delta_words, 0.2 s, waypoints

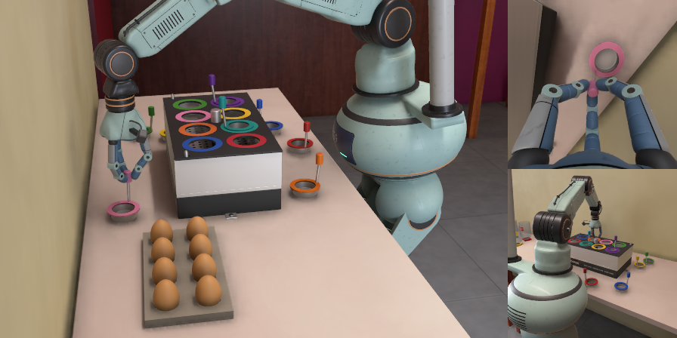R -278 567 1249, 0 100 1, -99 0 -11, 11, tips 0 -13 146, 13 7 146, -12 6 146. Base. Camera 655, 0 41 91, 100 1 0

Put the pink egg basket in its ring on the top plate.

R up 7 close 11t500509496i488493493m512494493 B500500500
